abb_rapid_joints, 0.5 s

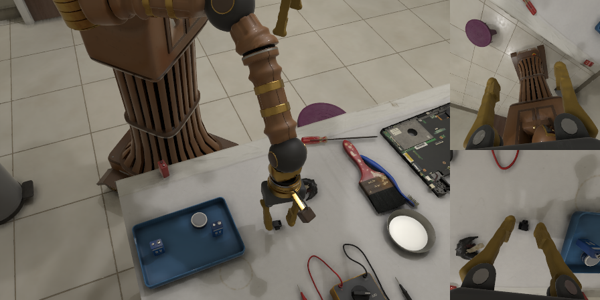R joints 103 -12 -37 73 52 -37 15, 571 -368 38, 12 -17 -98, -81 -59 0, 37. L joints 119 8 80 86 118 88 -105, 430 -22 323, 0 0 -100, 0 -100 0, 100. Torso joints 316. Camera 595 -742 792, -24 54 -81, 91 42 1
T_ROB_R: MoveAbsJ [102.9,-11.5,-37.3,72.9,52.3,-37.0,14.6], vmax, fine, tool0;
T_ROB_R: g_MoveTo 36.9;
T_ROB_L: MoveAbsJ [119.2,8.5,80.4,86.1,118.2,87.5,-105.3], vmax, fine, tool0;
T_ROB_L: g_MoveTo 100.0;
Set_torso [316.0];

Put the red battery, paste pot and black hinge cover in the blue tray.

T_ROB_R: MoveAbsJ [100.3,-10.7,-36.7,70.8,52.3,-35.6,15.2], vmax, fine, tool0;
